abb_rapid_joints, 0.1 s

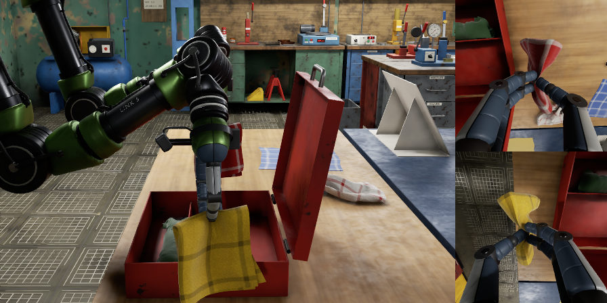R joints 0 11 112 -43 -111 -118, 507 -286 223, -1 0 -100, -14 99 0, 0, tips 0 -15 143, 12 -2 144, -12 -2 145. L joints 0 11 113 -43 -110 -118, 507 294 223, 0 0 -100, 14 99 0, 0, tips 0 16 144, 12 1 145, -12 1 145. Torso joints 760. Base. Camera 536 -1098 545, 0 96 -27, 100 0 0
T_ROB_R: MoveAbsJ [-0.5,11.0,112.3,-42.6,-110.6,-118.0], vmax, fine, tool0;
T_ROB_R: g_MoveTo 0.0;
T_ROB_R: Set_thumb [0.0,-15.0,143.2];
T_ROB_R: Set_index [11.5,-1.8,144.1];
T_ROB_R: Set_middle [-11.5,-2.0,144.9];
T_ROB_L: MoveAbsJ [0.3,10.6,112.8,-42.7,-109.8,-118.3], vmax, fine, tool0;
T_ROB_L: g_MoveTo 0.0;
T_ROB_L: Set_thumb [0.0,15.5,143.9];
T_ROB_L: Set_index [11.5,0.8,144.7];
T_ROB_L: Set_middle [-11.5,0.5,145.5];
Set_torso [760.4];
Set_base [0.0,0.0,0.0];

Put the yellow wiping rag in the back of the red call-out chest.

T_ROB_R: Set_thumb [0.0,-5.3,139.4];
T_ROB_R: Set_index [11.5,-8.3,140.7];
T_ROB_R: Set_middle [-11.5,-10.7,140.5];
T_ROB_L: MoveAbsJ [0.2,10.7,112.2,-42.8,-109.8,-117.5], vmax, fine, tool0;
T_ROB_L: Set_thumb [0.0,2.9,138.7];
T_ROB_L: Set_index [11.5,9.0,139.9];
T_ROB_L: Set_middle [-11.5,10.9,140.0];
Set_base [0.0,0.1,0.0];
